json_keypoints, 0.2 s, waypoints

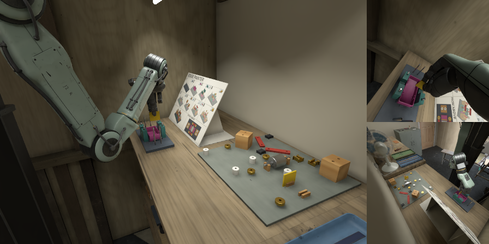R 308 437 974, 0 6 -100, -14 99 6, 0, tips 19 47 148, 30 65 150, 8 65 149, -13 51 68. Base. Camera 383 -501 1277, 6 93 -37, 99 -9 -7
{"arm": {"points": [308.8, 430.1, 1093.6, 309.8, 427.0, 973.2, 306.9, 446.8, 974.4], "thumb": [19.3, 47.0, 148.1], "index": [30.3, 64.9, 149.7], "middle": [8.3, 65.1, 149.2], "ring": [-13.5, 51.4, 67.6]}, "base": [0.0, 0.0, 0.000]}

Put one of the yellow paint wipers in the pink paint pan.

{"arm": {"points": [288.8, 454.6, 1075.4, 289.0, 452.4, 955.0, 283.1, 471.4, 956.3], "thumb": [20.4, 62.1, 142.9], "index": [28.8, 57.2, 147.3], "middle": [7.1, 57.6, 146.2], "ring": [-13.4, 50.6, 68.1]}}
